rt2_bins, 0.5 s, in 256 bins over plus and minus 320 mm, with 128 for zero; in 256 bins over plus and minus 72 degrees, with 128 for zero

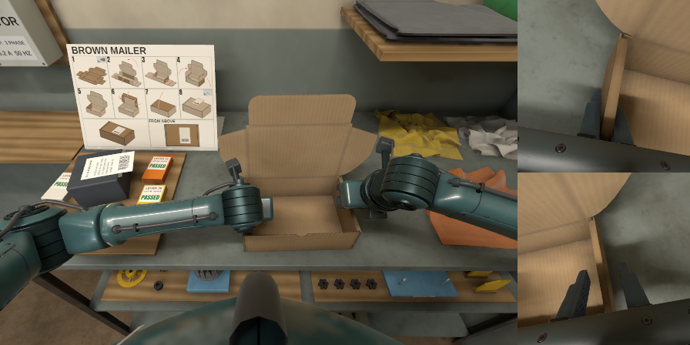R 446 -203 80, 51 2 -86, 4 -100 0, 38. L 458 30 25, 56 2 -83, 4 -100 0, 9. Base. Head 0 46. Camera 108 0 515, 70 0 -72, 0 -100 0

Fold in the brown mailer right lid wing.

0 134 112 144 172 171 97 126 128 128 128 128 128 128 236 128 128 128 128 128
